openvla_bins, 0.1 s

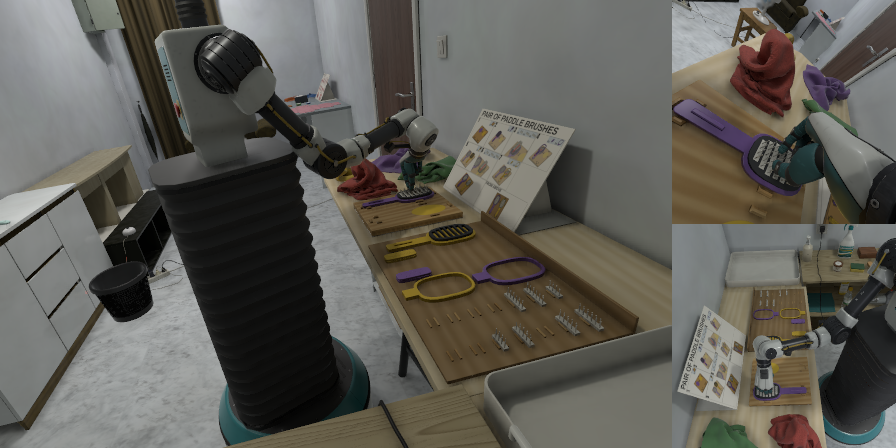R 251 -132 1271, 15 89 43, -18 -40 90, 4, tips 15 32 124, 16 59 125, 6 44 74, -10 40 66, -21 39 60. Base. Camera 525, -14 -89 -42

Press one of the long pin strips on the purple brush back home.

128 126 127 128 128 128 10 128 128 128 128 128 128 128 128 128 128 128 128 128 128 128 128 128 128
